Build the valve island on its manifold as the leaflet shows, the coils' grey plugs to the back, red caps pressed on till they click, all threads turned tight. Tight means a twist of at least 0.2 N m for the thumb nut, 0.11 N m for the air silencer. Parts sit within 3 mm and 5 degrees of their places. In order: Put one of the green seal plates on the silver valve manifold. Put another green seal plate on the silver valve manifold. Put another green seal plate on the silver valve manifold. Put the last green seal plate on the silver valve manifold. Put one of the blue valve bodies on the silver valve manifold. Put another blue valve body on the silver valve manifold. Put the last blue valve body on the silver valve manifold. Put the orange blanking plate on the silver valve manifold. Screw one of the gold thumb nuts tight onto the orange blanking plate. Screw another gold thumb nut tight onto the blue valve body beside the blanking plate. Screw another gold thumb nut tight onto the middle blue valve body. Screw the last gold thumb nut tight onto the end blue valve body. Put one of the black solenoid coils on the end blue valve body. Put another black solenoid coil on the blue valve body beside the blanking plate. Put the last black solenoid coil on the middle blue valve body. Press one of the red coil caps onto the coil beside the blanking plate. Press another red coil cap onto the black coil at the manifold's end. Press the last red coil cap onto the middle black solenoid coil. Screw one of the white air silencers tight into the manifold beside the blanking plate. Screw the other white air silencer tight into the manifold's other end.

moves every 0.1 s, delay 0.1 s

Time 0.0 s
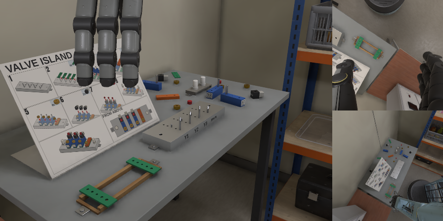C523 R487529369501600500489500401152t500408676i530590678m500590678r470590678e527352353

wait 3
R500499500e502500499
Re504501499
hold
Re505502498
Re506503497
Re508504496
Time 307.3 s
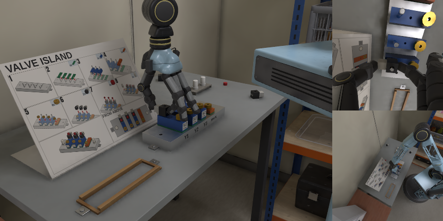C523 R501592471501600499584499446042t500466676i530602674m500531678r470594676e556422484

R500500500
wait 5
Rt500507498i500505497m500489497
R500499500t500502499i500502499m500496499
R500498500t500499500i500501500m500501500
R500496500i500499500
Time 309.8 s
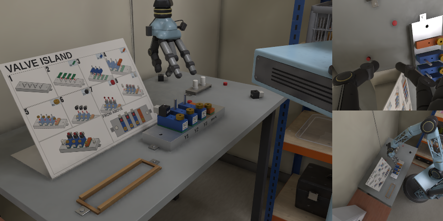C523 R502578527500600499555499416037t500468676i530624657m500529678r470624657e579427505

R501512558501512500500m500499500e498522520
R501512558501512501500t500508498i500496503m500490497r500498502e498523520
R502512559501512501500t500500501i500499500m500501501r500503497
R502512559501513500500t500501500m500499500r500504496
R502512559501513500500t500498501i500503498m500507502r500505496
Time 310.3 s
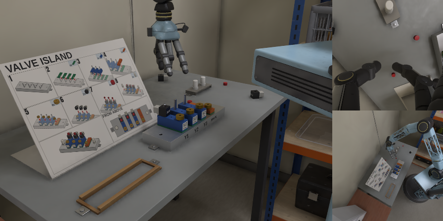C523 R503584557500600499536499407025t500473675i530622659m500522677r470621660e578440516

R501512558501513500500m500504501
R502512558501512501500
R502512559502512501500r500501499
R501512558502512501500
R501514556501512500500
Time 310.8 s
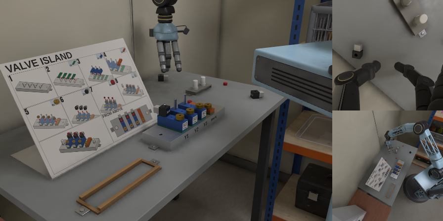C523 R504590586500600499514499401031t500472675i530625657m500526678r470625657e577457527

R501516551501512500500
R501517537501509500500
R500515522
R500510509502502501500
hold
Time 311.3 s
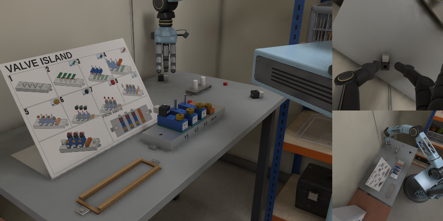C523 R504598605500600499500499400031t500472675i530625657m500526678r470625657e574473532

R500500499501500500500
hold
hold
R499507500
R498513499500499500500
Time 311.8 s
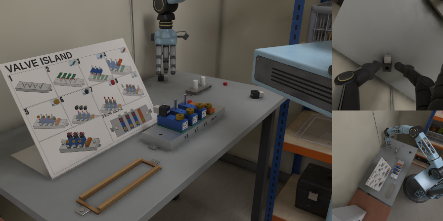C523 R504599605500600500499500400031t500472675i530625657m500526678r470625657e573473532

R498518499
R499517500
R500515500
R500513500t500501501m500498500
R500509500t500504501m500495500
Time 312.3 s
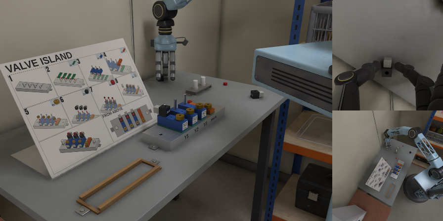C523 R503607605500600500500500400031t500472675i530625657m500526678r470625657e572478533

R500504500t500504500m500495500
Rt500505500m500495500
Rt500506500m500495500
Rm500495500
Rt500505500m500495500
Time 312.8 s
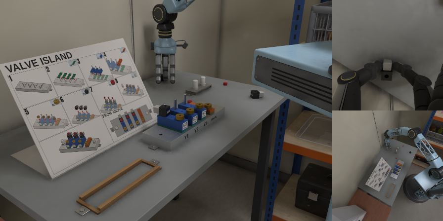C523 R503609605500600500500500400019t500477676i530625657m500520678r470625657e572479534

Rt500503499m500496499
Rt500508497i500497503m500487495r500496504
Rt500514494i500493506m500479490r500493506
Rt500515493i500491508m500477489r500493506
Rt500516494i500492506m500476490r500492506
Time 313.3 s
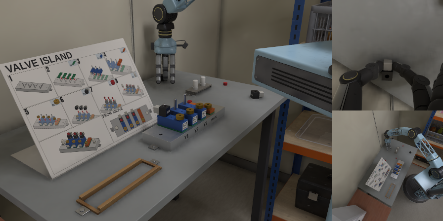C523 R503609605500600500500500400014t500480676i530620661m500517678r470620661e572479534

Rt500515494i500492506r500492506
Ri500493505r500492506
R500495498r500492505
R500488495500502500500r500492505
R501483488500510500500
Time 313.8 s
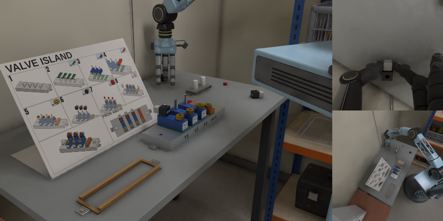C523 R503608605500600500500500400014t500480675i530606671m500518678r470608670e572477533

R502483478500522500500i500502499r500493504
R503486470500530500500
R504488466500534500500
R504490464499535500500
R503490464499536500500m500476489r500498501
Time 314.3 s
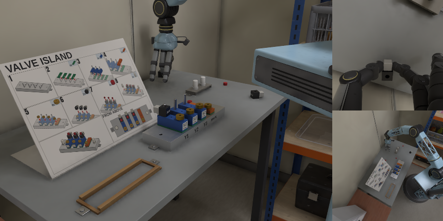C523 R504601592500600501458501409014t500480675i530608670m500518678r470600674e570460525

R503491464499536499500
R504491464499535499500
R504491464499535499500
R504490464500535500500
R503491464500536500500
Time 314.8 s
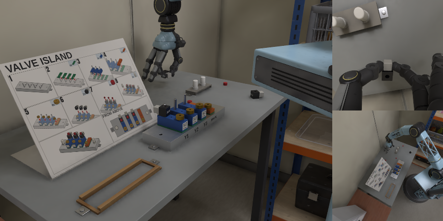C523 R507596574501600500412501452014t500480675i530608670m500517678r470599675e563445513

R503491463500536499500e482476469
R504491464499535499500e482478468
R503491463499535499500e484478468
R504491464500535500500
R504491464500535500500
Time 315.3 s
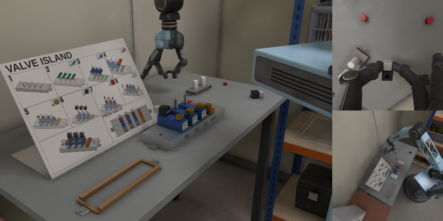C523 R508592556501600500401501512014t500480675i530608670m500517678r470599675e556433497

R504491464500535499500
R504491464500535499500
R503492464500536499500
R503491464500536500500
R504491463500535499500
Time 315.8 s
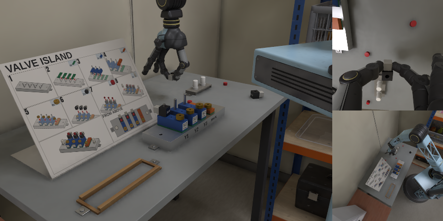C523 R510588538502600500427501568014t500480675i530608670m500517678r470599675e550424481

R504491464500535499500
R503491463500535499500
R503492464500535500500
R504491464500535500500
R504491464500535499500
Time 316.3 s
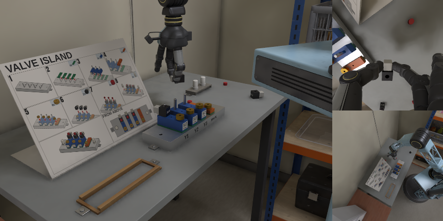C523 R512583520502600500480500598014t500480675i530608670m500518678r470599675e546417463

R503491464500535499500e491491459
R503492463501535499500e492492459
R504494464501535499500e494493462
R504496466500533499500e496495465
R503500472500527499500e495498473
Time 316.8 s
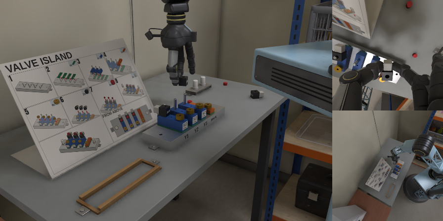C523 R514579502503600500541499591014t500480675i530608670m500518678r470599675e544413444

R501506480500518499500e493502484
R501508490500509500500
R501506497500503500500
hold
hold
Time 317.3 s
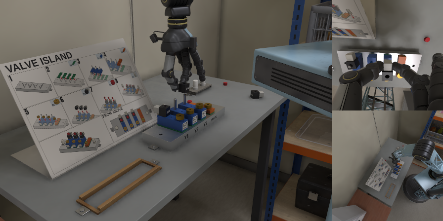C523 R515582495503600500561498580014t500480675i530608670m500518678r470599675e542414440

hold
R500500500
R501500499500500499500
R502502499501500498500
R502503499
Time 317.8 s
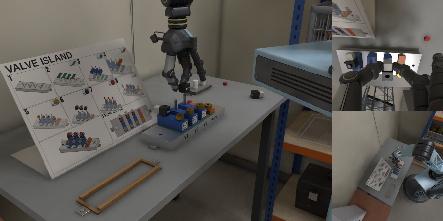C523 R515582494505600500560497580014t500480675i530608670m500518678r470599675e541415440

R501505499
R501505500
R501505500
R500505500
R500506500
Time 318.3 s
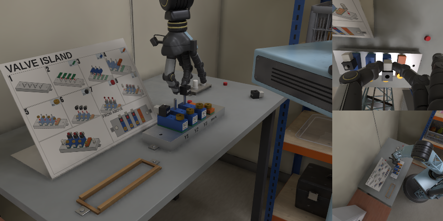C523 R515584494505600501560497580014t500480675i530608670m500517678r470599675e539416440

R500499500
hold
R501497500
hold
hold
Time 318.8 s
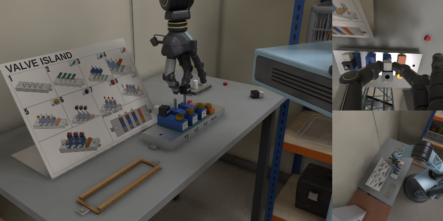C523 R515584494505600500560497580013t500480675i530608670m500517678r470599675e539416440

hold
R500498500
R500496500
hold
hold
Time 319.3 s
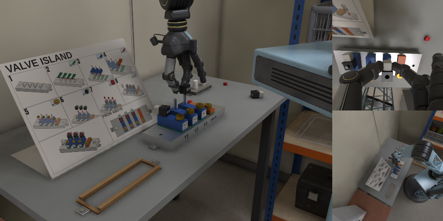C523 R515583494505600501560497580013t500481675i530608670m500517678r470599675e540415440

hold
hold
hold
R501499500502500502500
R501499500503501503500
R501498500505501505500
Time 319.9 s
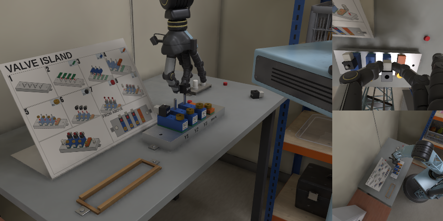C523 R515583494504600502560496580012t500481675i530608670m500516677r470599675e541414440

R501498500506501506500
R501498500506500506500
R501499500505500505500
R501499500
hold
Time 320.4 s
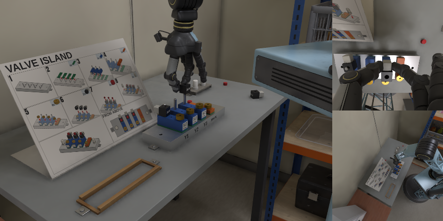C523 R515582495495599511562495579011t500481675i530608670m500516677r470599675e546411441

hold
hold
hold
R501501500500500499500
R501502500499500498500
R500504500
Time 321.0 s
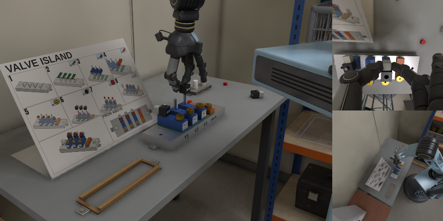C523 R516583494496599511562494579010t500481675i530608670m500515677r470599675e545411440

R500505500
R500506500
R500506500
R501499500
hold
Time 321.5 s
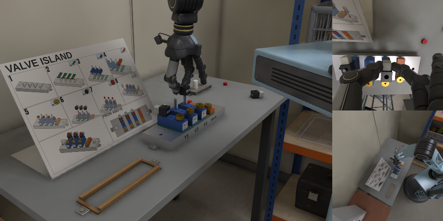C523 R515585495496599510562494579011t500481675i530608670m500516677r470599675e544413441

hold
hold
hold
hold
R500496499
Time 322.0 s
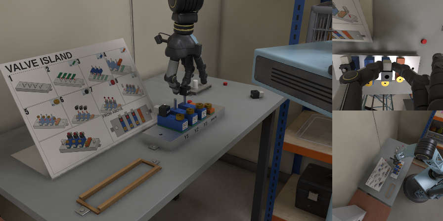C523 R516584495496599510562494579012t500481675i530608670m500516677r470599675e544412441

R500493499
hold
hold
hold
hold
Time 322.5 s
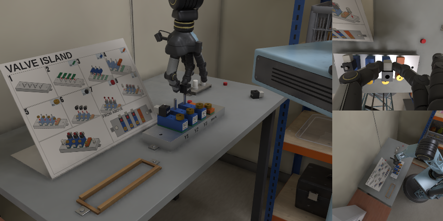C523 R516582494496599510561494579013t500480675i530608670m500517678r470599675e545411439

R501499500
hold
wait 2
R501499501
hold
hold
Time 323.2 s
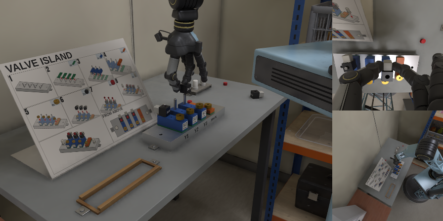C523 R516582495497599510561494579013t500480675i530608670m500517678r470599675e545411439

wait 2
R499501499
R499502499501499501500
R499504499
R500505500
R500506500
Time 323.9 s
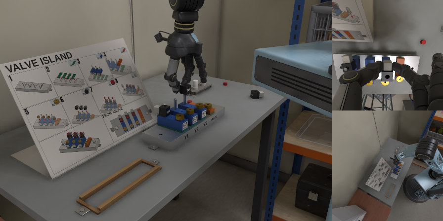C523 R516584494496599511561494579013t500480675i530608670m500517678r470599675e545412441

R500506500
R501506500
R501506500
R500506500
R501506500
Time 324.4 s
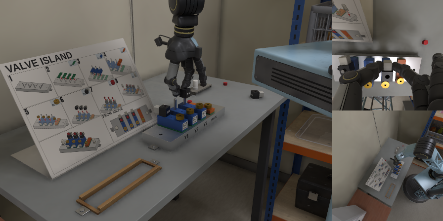C523 R516587494496599511561494579013t500480675i530608670m500517678r470599675e543413443

R501506500
R501506500
R500506500
R500506500
R501506500
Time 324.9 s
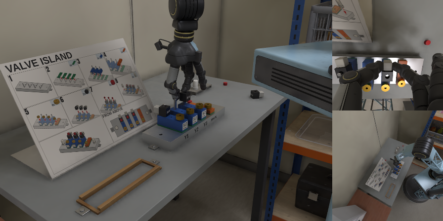C523 R516590494496599511561494579013t500480675i530608670m500517678r470599675e542415446

R501506500
R500506500
R500506500
R501505500
hold
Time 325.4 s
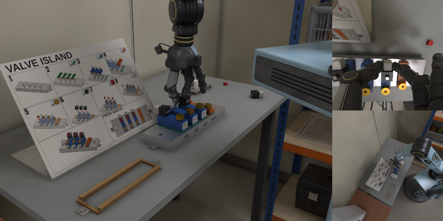C523 R516593494496599511561494579013t500480675i530608670m500517678r470599675e540417448

R500499500
R500500500
hold
hold
hold
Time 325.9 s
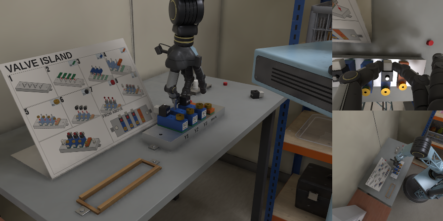C523 R516593494496599511561494579013t500480675i530608670m500517678r470599675e541417448

hold
R501499500t500511496m500482492r500499500
Rt500504499m500494498
R500498500t500499500m500501500r500501500
R500496500r500501500
R500488500
R502478500500499500500t500500499m500500499
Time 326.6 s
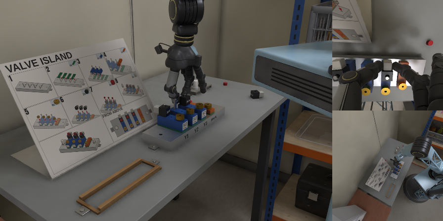C523 R515592494496599511561494579018t500478676i530608670m500519678r470599675e542416447

R505466504500494499500t500498499m500502499
R510460511500488498500t500499500m500501500
R517470522500480497500t500496500i500502499m500505500r500503498
R524485530500474497500t500492500i500509493m500508500r500513492
R527499534500472496500t500489500i500511491m500510500r500519487
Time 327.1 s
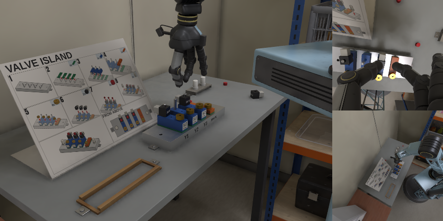C523 R520577500496599510543493590024t500475676i530609669m500522678r470600674e553407445

R526504532500473497500t500488500i500510492m500511500r500519487e513501533
R525507529500474497500t500488500i500507494m500512500r500513490e511504533
R524507529500474497500i500507495r500508494
R526507529500474497500
R527508528500474497500r500503498
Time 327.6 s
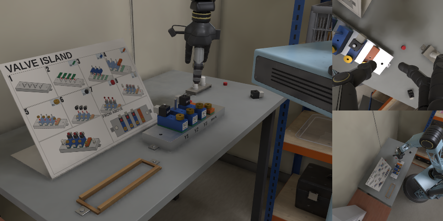C523 R533579515497600508497492600054t500460676i530615665m500538678r470623659e561408462

R529509527500474498500i500505496
R530509527499473498500i500505496
R533508526499473498500i500505496r500501499
R534508525500472498500i500505495
R535508524500472498500
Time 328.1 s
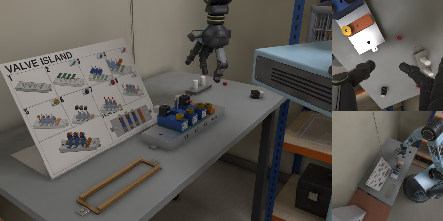C523 R548583528497600505451494587057t500459676i530622660m500539678r470623659e573410480

R537509522500471498500
R538509520499471498500
R541510518499470498500
R543510517500469498500
R545510515500468498500
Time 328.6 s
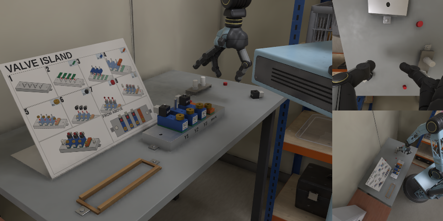C523 R567588539498600503414497551057t500459676i530625657m500539678r470623659e589414494

R546510514499468498500
R546510514499468498500
R546511514499468499500
R541513511499471499500
R529516508499479499500
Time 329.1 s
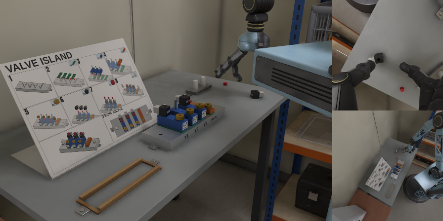C523 R589593545499600501400499497057t500459676i530625656m500539678r470623659e610418504

R514515504500488499500
R504510501500495500500
hold
hold
hold
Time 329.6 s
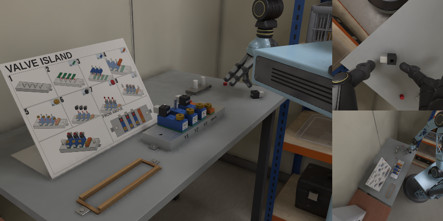C523 R595598547499600500402499481057t500459676i530625656m500539678r470623659e613421508

hold
hold
R499507500
R498514500
R498517500
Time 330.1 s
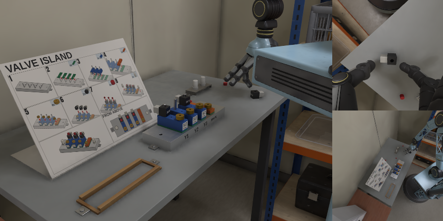C523 R595600547500600500402500481057t500459676i530625656m500539678r470623659e612423510

R499515500
R500514500
R500513500t500501500m500499500
R500509500t500505500m500496500
R500504500
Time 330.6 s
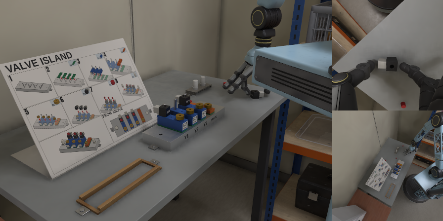C523 R594607547500600500402500481056t500459676i530625656m500539678r470623659e610428514

R500501500t500505500m500496500
Rt500505500m500496500
Rt500505500m500496500
Rt500505500m500496500
Rt500501500m500499500
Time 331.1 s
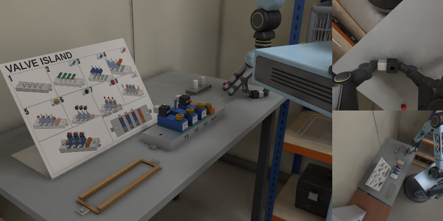C523 R594608547500600500402500481044t500466676i530625656m500533678r470623659e609428515

Rt500504499i500497503m500493499r500499500
Rt500507498i500494505m500487497r500496504
Rt500509497i500493506m500485496r500492506
Rt500510497i500492506m500485496r500492506
Ri500492506r500492506
Ri500492506m500485496r500492505
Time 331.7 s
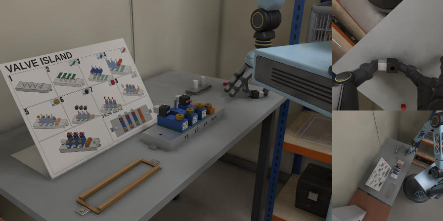C523 R594608547500600500402500481042t500467675i530616663m500532678r470614666e609428515

R498495499500499499500i500492505r500492505
R495487496500497499500i500492505
R485480489500489500500i500492505r500493504
R473479479500479500500i500492505
R462480471500470500500i500492504r500495503
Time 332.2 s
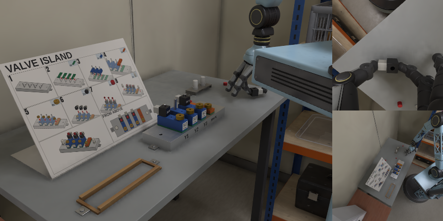C523 R591603544500600500404500471042t500467675i530604671m500532678r470603673e607423509

R455483466499465500500i500493504r500496502
R453484464499464500500
R454484465499464500500i500496502r500499500
R453484464499464500500i500498501r500499500e481488481
R454484464499464500500r500498500e484489483
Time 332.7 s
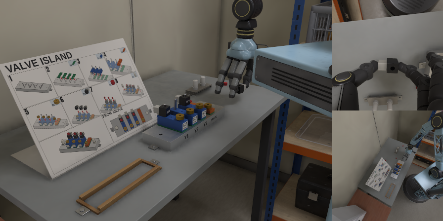C523 R569594527500600500438500422041t500467675i530596676m500532678r470598675e598416499

R454485464499464500500i500499500r500497501
R453484465499464501500
R453484464499464501500
R454484464499465501500
R454484464499465501500
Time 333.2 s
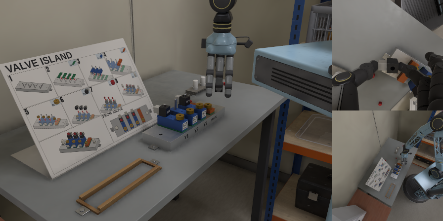C523 R545586509500600499496499400041t500467675i530594676m500532678r470595676e591412493

R454484465499464501500
R454485465499464500500
R453486465499464500500
R453489465499465501500
R456494466499467501500
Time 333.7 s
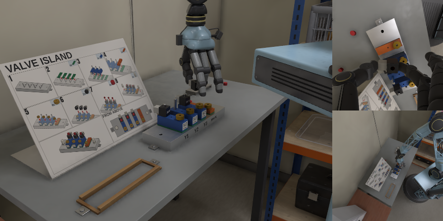C523 R522578492501600499556498417041t500467675i530594676m500532678r470595676e585413492

R465502473499474501500
R478512483499484501500
R490514492499493501500
hold
hold
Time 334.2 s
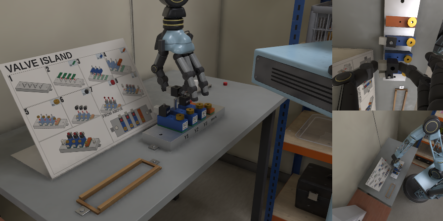C523 R509582482501600498580498439041t500467675i530594676m500532678r470595676e577419496

hold
hold
hold
R499501500500499499500
R498501499501499499500
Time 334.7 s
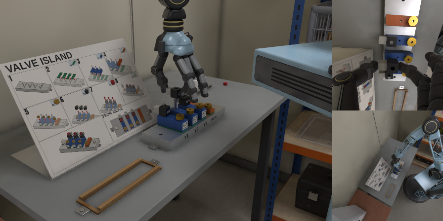C523 R509582482501600498580498440041t500467675i530594676m500532678r470595676e577419496

R497502499
R499502500
R501503501
R501504501
R500505499
